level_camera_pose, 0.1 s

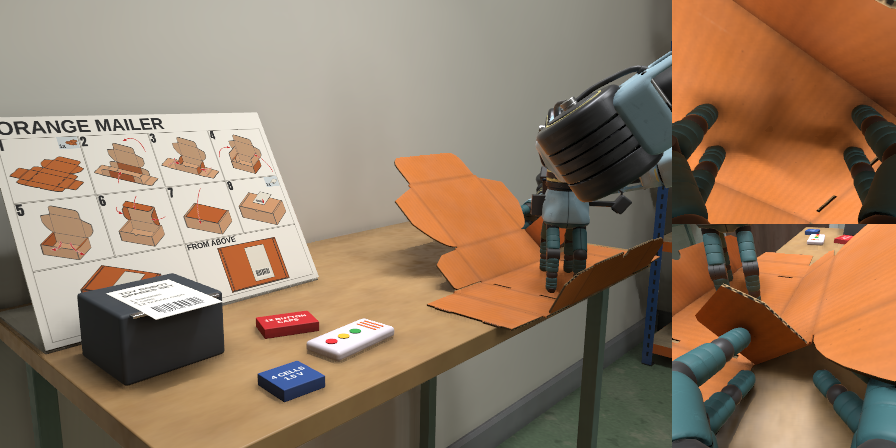R 365 244 1095, -45 31 -84, -88 0 47, 49, tips 19 -32 131, 19 34 131, -19 31 131, -19 -32 131. L 347 261 911, -1 100 1, -24 0 -97, 98, tips 19 58 131, 19 -56 131, -19 -56 131, -19 58 131. Base. Camera 1057, 0 19 98, 100 1 0
R591561524455531416412500547049t500500500i500500500m500500500r500500500 L587565478499600501476500403098t500500500i500500500m500500500r500500500 B500500500

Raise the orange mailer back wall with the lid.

R593559518451531418414500551036t499501500i500497499 L587568477500600501476501403096t499499501m500499500r500496501
